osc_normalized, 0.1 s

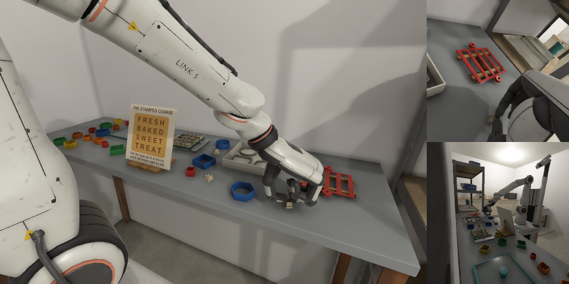R 442 -224 831, 0 0 -100, 43 -90 0, 0, tips 24 51 154, 26 81 157, 9 62 98, -14 57 88, -30 57 79. Base. Camera -25 -268 1189, 81 44 -39, 47 -88 -2

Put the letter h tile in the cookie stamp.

[0.000, 0.000, 0.000, 0.000, 0.000, 0.000, 1.00, 0.000, 0.000, 0.000, 0.000, 0.000, 0.000, 0.001, 0.000, -0.015, 0.000, 0.004, -0.008, -0.005, 0.005, -0.012, 0.000, 0.000, 0.000]
